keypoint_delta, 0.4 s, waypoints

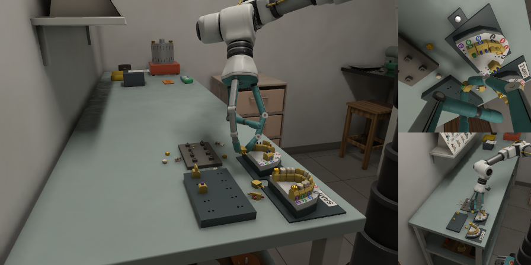R 87 251 566, -3 87 -49, 58 -39 -71, 41, tips 0 53 154, 13 6 201, -13 6 201. Base. Camera 311, 0 36 93, 100 1 0

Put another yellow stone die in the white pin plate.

R491482477526499498546534583t500501500i495499498m505499499 B500500500
